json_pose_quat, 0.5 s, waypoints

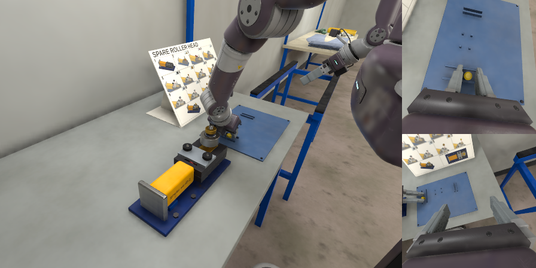R 277 -413 204, 68 -7 -73, -11 -99 -1, 94. L 447 -150 25, 0 -64 -77, -100 0 0, 30. Base. Camera 175 482 448, 45 -71 -54, -83 -56 6
{"right": {"position": [0.277, -0.413, 0.204], "rotation": [0.017, 0.929, -0.054, 0.366], "gripper": 0.094}, "left": {"position": [0.447, -0.150, 0.025], "rotation": [0.242, 0.665, -0.664, 0.243], "gripper": 0.030}, "base": [0.000, 0.000, 0.000]}

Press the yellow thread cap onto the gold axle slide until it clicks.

{"right": {"position": [0.277, -0.412, 0.204]}, "left": {"position": [0.447, -0.149, 0.020], "rotation": [0.242, 0.665, -0.663, 0.244]}}
